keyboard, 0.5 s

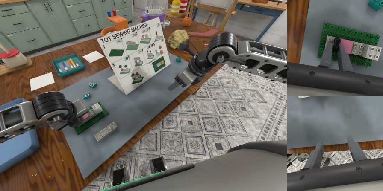R 136 330 323, -32 90 28, 66 0 75, 54. L -286 422 200, -25 93 27, 73 0 68, 15. Base. Head -14 52. Camera 483, 0 79 62, 100 0 0

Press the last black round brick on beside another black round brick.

L> r6 x15
